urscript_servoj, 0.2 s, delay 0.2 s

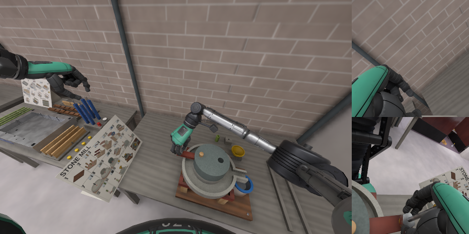R joints 52 25 -63 80 92 -87 -83, 399 -27 288, -2 0 -100, -63 78 1, 19, tips 13 30 124, 24 63 125, 5 65 125, -11 43 56, -22 42 51. L joints 17 60 16 118 78 -80 -1, 448 330 579, 23 -11 -97, -88 41 -26, 13, tips 15 -27 124, 15 -68 125, 7 -43 74, -10 -40 66, -22 -39 59. Torso joints 446. Base. Head 0 42. Camera 84 0 792, 74 0 -67, 0 -100 0
servoj([0.9063, 0.4322, -1.1033, 1.3929, 1.6122, -1.5195, -1.4468]) # right
rq_move(205) # right
set_thumb([0.013, 0.030, 0.124]) # right
set_index([0.024, 0.063, 0.125]) # right
set_middle([0.005, 0.065, 0.125]) # right
set_ring([-0.011, 0.043, 0.056]) # right
set_little([-0.022, 0.042, 0.051]) # right
servoj([0.2910, 1.0513, 0.2774, 2.0643, 1.3526, -1.3967, -0.0257]) # left
rq_move(219) # left
set_thumb([0.015, -0.027, 0.124]) # left
set_index([0.015, -0.068, 0.125]) # left
set_middle([0.007, -0.043, 0.074]) # left
set_ring([-0.010, -0.040, 0.066]) # left
set_little([-0.022, -0.039, 0.059]) # left
set_torso([0.446])
set_base([0.000, 0.000, 0.0000])
set_head([-0.0008, 0.7342])

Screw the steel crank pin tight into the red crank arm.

servoj([0.7980, 0.5975, -1.0645, 1.6522, 1.4769, -1.2141, -0.9404]) # right
rq_move(243) # right
set_thumb([0.015, 0.047, 0.119]) # right
set_index([0.023, 0.056, 0.123]) # right
set_middle([0.006, 0.054, 0.120]) # right
set_ring([-0.011, 0.043, 0.055]) # right
servoj([0.2911, 1.0518, 0.2783, 2.0650, 1.3529, -1.3976, -0.0251]) # left
set_index([0.015, -0.067, 0.126]) # left
set_little([-0.021, -0.039, 0.059]) # left
set_base([0.000, 0.000, 0.0002])
set_head([0.0020, 0.7342])
